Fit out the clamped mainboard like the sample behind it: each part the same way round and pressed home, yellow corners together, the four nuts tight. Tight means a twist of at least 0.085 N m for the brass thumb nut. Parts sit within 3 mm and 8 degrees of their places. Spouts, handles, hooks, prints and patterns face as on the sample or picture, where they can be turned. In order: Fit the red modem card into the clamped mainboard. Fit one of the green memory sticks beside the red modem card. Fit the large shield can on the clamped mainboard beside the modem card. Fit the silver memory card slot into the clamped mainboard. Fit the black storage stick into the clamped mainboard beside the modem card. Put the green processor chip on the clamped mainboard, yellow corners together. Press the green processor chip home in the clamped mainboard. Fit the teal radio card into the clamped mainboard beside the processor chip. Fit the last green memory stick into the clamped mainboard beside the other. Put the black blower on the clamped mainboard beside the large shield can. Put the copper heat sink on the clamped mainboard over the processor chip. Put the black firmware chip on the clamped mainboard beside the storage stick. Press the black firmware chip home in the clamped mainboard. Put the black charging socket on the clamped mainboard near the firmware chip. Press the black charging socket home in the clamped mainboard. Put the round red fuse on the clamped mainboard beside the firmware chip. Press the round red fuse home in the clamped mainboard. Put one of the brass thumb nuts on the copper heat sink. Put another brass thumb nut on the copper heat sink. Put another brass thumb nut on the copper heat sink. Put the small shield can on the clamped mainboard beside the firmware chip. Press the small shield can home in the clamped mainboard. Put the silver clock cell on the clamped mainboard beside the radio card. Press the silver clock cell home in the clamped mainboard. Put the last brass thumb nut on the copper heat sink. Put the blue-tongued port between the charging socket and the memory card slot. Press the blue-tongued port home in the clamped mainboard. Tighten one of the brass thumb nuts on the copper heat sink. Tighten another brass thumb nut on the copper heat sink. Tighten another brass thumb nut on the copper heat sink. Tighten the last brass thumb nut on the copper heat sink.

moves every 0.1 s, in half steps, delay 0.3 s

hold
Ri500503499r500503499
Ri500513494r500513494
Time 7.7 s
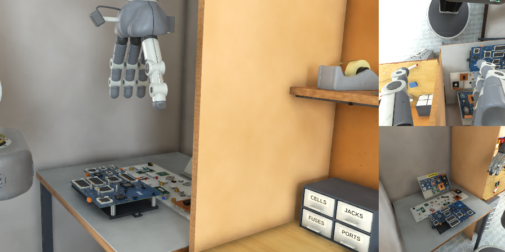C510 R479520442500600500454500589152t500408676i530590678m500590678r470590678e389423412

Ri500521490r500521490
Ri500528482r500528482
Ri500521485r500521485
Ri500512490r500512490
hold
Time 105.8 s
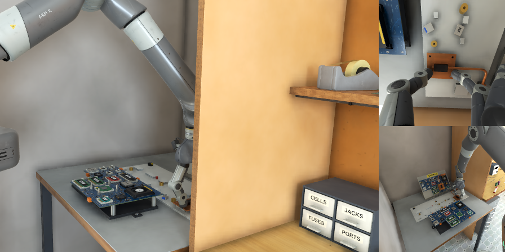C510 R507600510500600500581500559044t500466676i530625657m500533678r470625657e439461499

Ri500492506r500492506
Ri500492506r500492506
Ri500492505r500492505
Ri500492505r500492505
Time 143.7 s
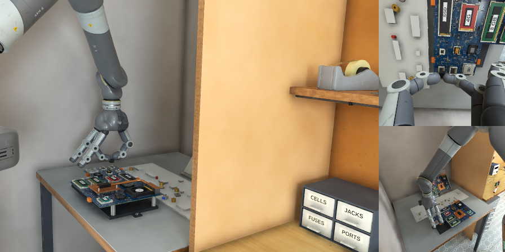C510 R437591568499600500419499442005t500484658i530616664m500513660r470621661e421450503

R500504500
hold
hold
Ri500502498m500499500
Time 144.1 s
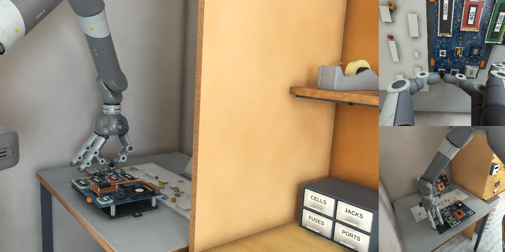C510 R437594568499600500419499442005t500484658i530616664m500513660r470621661e422452504

Rt500501500i500501500m500499500
R500502500t500498500m500502500
hold
Ri500501500
Ri500499501m500502500
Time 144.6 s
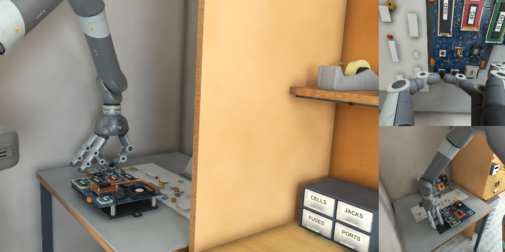C510 R437595568499600500419499442005t500484658i530615665m500513660r470621661e422452504

Ri500504497r500502498
R500498500i500506495r500503497
R500494500i500506495
R500492500i500506495r500505496
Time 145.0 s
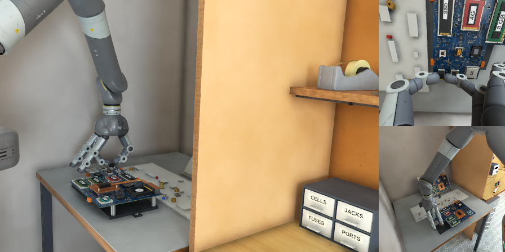C510 R437595568499600500419499442009t500483658i530616664m500515660r470621661e422452505

R500490500
R500490500
R500492500i500502498
R498496499
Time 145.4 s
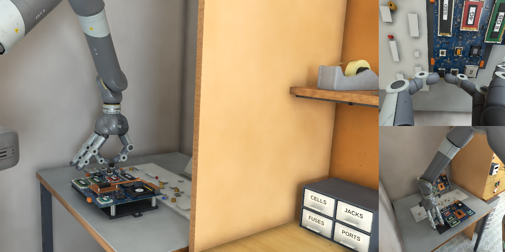C510 R437594569499600500419499442010t500483658i530622659m500515660r470622659e422451504

Ri500502498
R500500500i500503497
hold
Rt500505500i500502498m500495500
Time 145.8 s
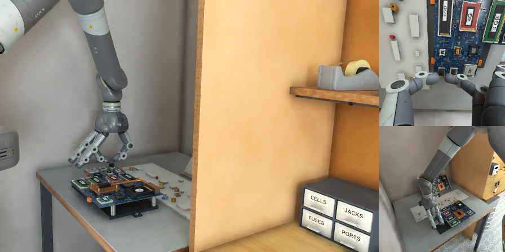C510 R437592568499600500419499442010t500483658i530622659m500515660r470625657e422451503

R500498500
Rm500495500
Rt500504500i500503497m500495500
R500502500t500504500m500495500
R500504500t500504500
R500506500t500500499i500502498m500498499r500498502
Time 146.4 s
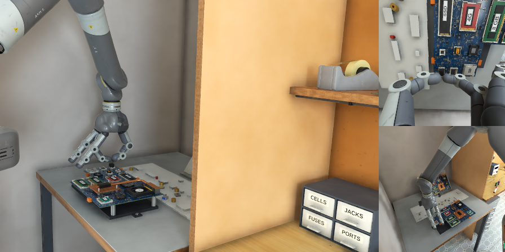C510 R437592568499600500419499442000t500487658i530621660m500511660r470625657e422450503

R498506499t500501499i500501499m500497499r500496503
R498508499i500501499m500497498
R500512500i500501499r500497502
R500514500r500497503
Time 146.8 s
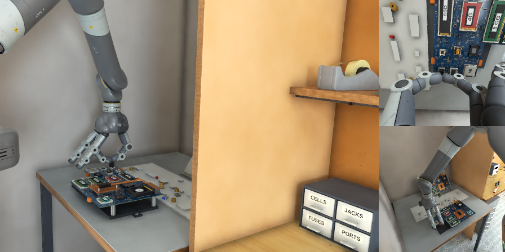C510 R437593569499600500419499442000t500489659i530621660m500509661r470625657e422451504

R500518500
R500522500498500499500
R500526500r500500499
R499528497
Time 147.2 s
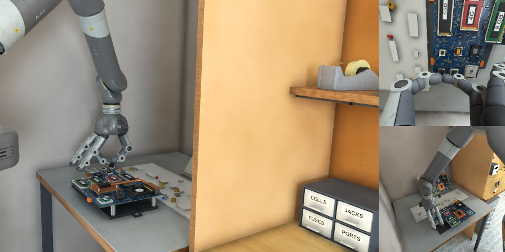C510 R437594569499600500419500442000t500489657i530619662m500509659r470621660e422452504

hold
R498526499
hold
hold
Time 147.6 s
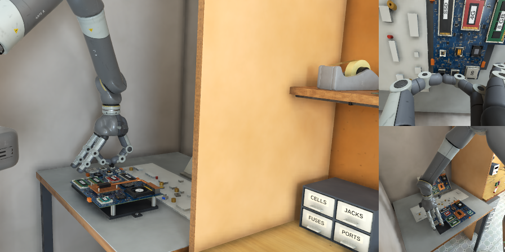C510 R437595569500600500419500442000t500489655i530618663m500509658r470617663e422452505

R498512499t500500502i500504496m500497502r500503498
R498500499t500498502i500505496m500500502
R498494499t500496502m500504502r500505496
R501490498500502500500t500495501i500507494m500506501r500505495e492492497
R509484501502512501500t500496501r500506495e493490496
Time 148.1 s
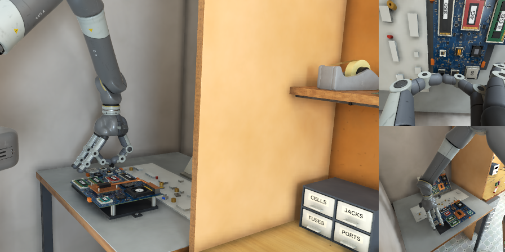C510 R437595569500600500419500442000t500489656i530618663m500509658r470615665e422452505

R518480502502528504500r500506495
R537488502502556508500
R556496503501584510500
R559502505500596512500
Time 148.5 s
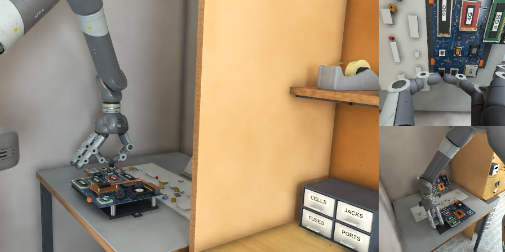C510 R437593569500600500417500445005t500485657i530623658m500513660r470621660e421451504

R554504504499596513500
R553506503497596515500
R553508503495598516500
R551510502492598516500
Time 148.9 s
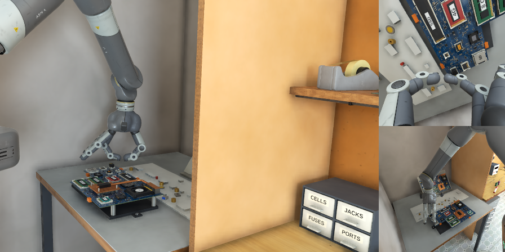C510 R448591569493600502400493499007t500484658i530625657m500514660r470625657e424452504

R550510504491596518500
R551510502488596518500e514532519
R553514503485594519500
R552516505484594518500
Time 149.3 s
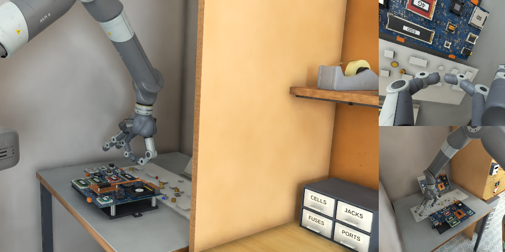C510 R459593570485599506428484567007t500484658i530625657m500514660r470625657e429458505

R553520503484592518500
R548522503485580516500
R539520502487562516500
R521512501492534509500
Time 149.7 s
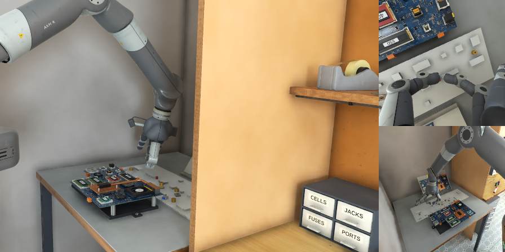C510 R470595571477597510494489599007t500484658i530625657m500514660r470625657e433466510

R507504500499512502500
hold
hold
R497512501
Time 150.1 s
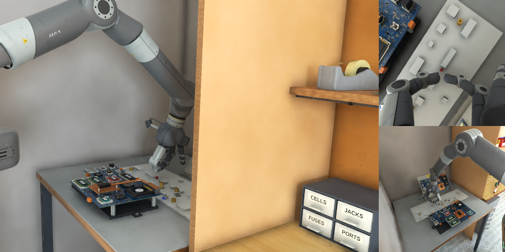C510 R478599572471595512540500591007t500484658i530625657m500514660r470625657e437475513

R493522503
R491526503
R493524503
R494518501
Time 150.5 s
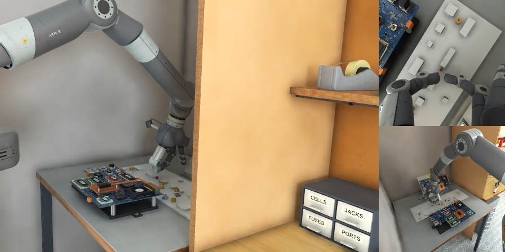C510 R478600572472595513541500591007t500484658i530625657m500514660r470625657e437475513

R497510501
R499504502
hold
hold
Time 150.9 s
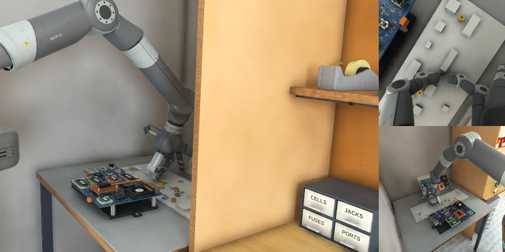C510 R477605573472595513541500591007t500484658i530625657m500514660r470625657e437477514

hold
Rt500505500m500495500
hold
Rt500505500
Rt500504500m500495500
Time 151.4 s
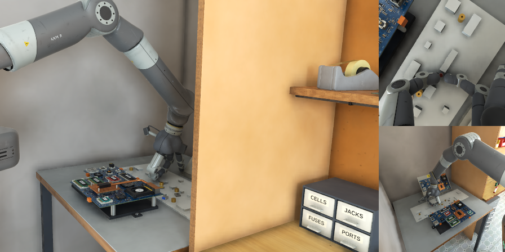C510 R476606573472595513541499591007t500484658i530625657m500514660r470625657e437478514

Rt500500499i500499501m500498499r500499501
Ri500498502r500498502
Ri500497503r500497503
hold
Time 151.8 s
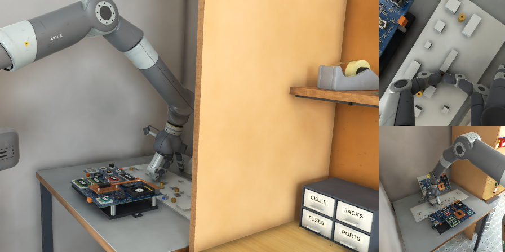C510 R476606573472595513541499591001t500487659i530625657m500511661r470625657e437477514

hold
R504482498
R503464492
R487444480498508499500
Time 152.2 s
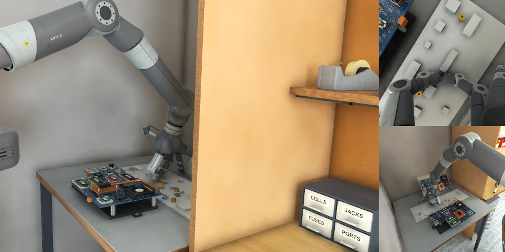C510 R476606573472595513541499591001t500486658i530622659m500511660r470622659e437478514

R463436469497522498500
R435448465497542498500
R417468463497560498500
R414482461497574498500e412420481
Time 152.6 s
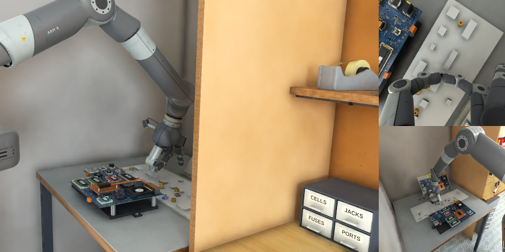C510 R475597570473595514546500589001t500486658i530622660m500511660r470622659e435471512

R412490462499588497500
R419496464502588501500
R434500469505576503500
R458502480505552503500
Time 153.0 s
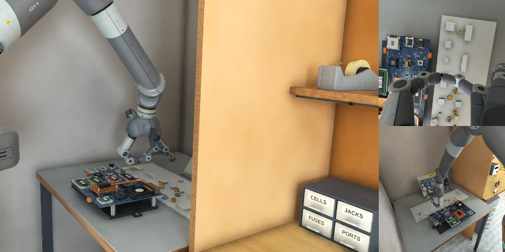C510 R458590562485596523582499557001t500486658i530622660m500511660r470622659e419452506

R479502491502522501500
R494500498499504502500
hold
hold
